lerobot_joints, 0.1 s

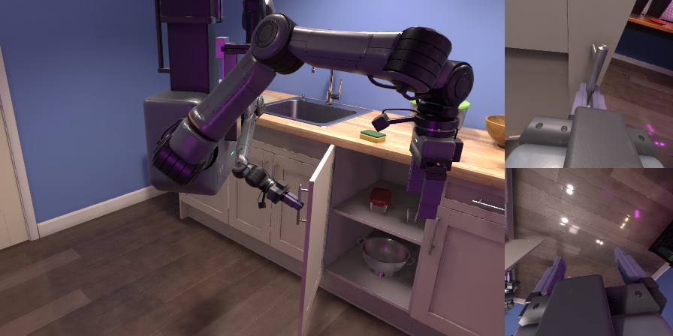R joints 144 -4 135 71 77 62 -142, 541 -373 1122, 0 0 -100, 0 -100 0, 94. L joints 31 86 -122 133 64 -3 41, 295 305 744, 88 -32 -35, -34 -94 0, 12. Torso joints 427. Base. Camera 354 -1073 1433, -16 92 -37, 98 18 2
{"right_j1.pos": 143.5, "right_j2.pos": -3.9, "right_j3.pos": 135.5, "right_j4.pos": 71.2, "right_j5.pos": 77.0, "right_j6.pos": 62.1, "right_j7.pos": -141.6, "right_grip.pos": 100, "left_j1.pos": 30.9, "left_j2.pos": 86.1, "left_j3.pos": -121.5, "left_j4.pos": 133.2, "left_j5.pos": 63.5, "left_j6.pos": -2.7, "left_j7.pos": 40.7, "left_grip.pos": 12, "t1.pos": 427.3, "forward.pos": 0.0, "left.pos": 0.0, "turn_left.pos": 0.0}

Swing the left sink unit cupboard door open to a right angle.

{"right_j1.pos": 143.5, "right_j2.pos": -4.0, "right_j3.pos": 135.3, "right_j4.pos": 71.2, "right_j5.pos": 77.0, "right_j6.pos": 62.0, "right_j7.pos": -141.8, "right_grip.pos": 100, "left_j1.pos": 26.6, "left_j2.pos": 91.1, "left_j3.pos": -124.3, "left_j4.pos": 132.2, "left_j5.pos": 62.9, "left_j6.pos": 9.1, "left_j7.pos": 40.2, "left_grip.pos": 0, "t1.pos": 427.6, "forward.pos": -0.1, "left.pos": 0.0, "turn_left.pos": 0.0}
